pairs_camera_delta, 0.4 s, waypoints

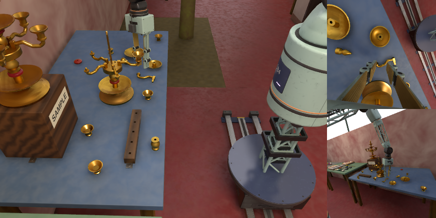R -110 -244 1317, 2 84 55, 76 34 -55, 41. Base. Camera 784, 0 -74 -67

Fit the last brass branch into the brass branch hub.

position x=-14 y=-10 z=+8 rotation rx=-15.6 ry=-19.2 rz=-2.9 grip=+4 | base forward=+0 left=+0 turn_left=+0.0
